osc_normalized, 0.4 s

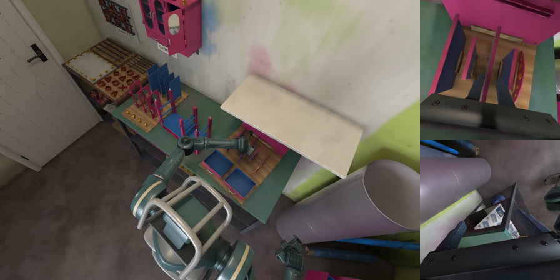R 305 -420 89, 42 0 -91, -85 34 -39, 110. L 645 20 148, 49 -7 -87, -14 -99 0, 29. Base. Camera 10 -93 1234, 43 27 -86, 58 -82 3

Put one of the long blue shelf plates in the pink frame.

[0.000, 0.000, 0.000, 0.000, 0.000, 0.000, -1.00, 0.107, -0.006, -0.141, -0.001, -0.013, -0.014, 0.48, 0.000, 0.000, 0.000]
